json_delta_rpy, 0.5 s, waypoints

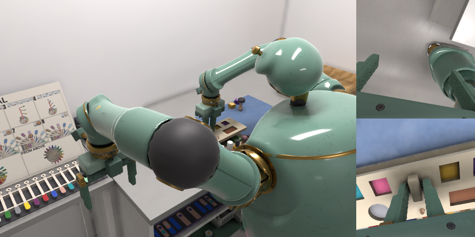R 493 -82 89, 0 -1 -100, -5 -100 1, 24. L 328 437 217, 0 0 -100, 0 -100 0, 110. Base. Camera -184 672 745, 64 -56 -52, -66 -75 0

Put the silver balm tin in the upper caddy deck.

{"right": {"position": {"x": -7.8, "y": -21.9, "z": 28.8}, "rotation": {"roll": 0.1, "pitch": 0.0, "yaw": 0.0}}, "left": {"position": {"x": -0.2, "y": -0.2, "z": 0.2}}, "base": {"forward": 0.2, "left": 0.0, "turn_left": 0.0}}
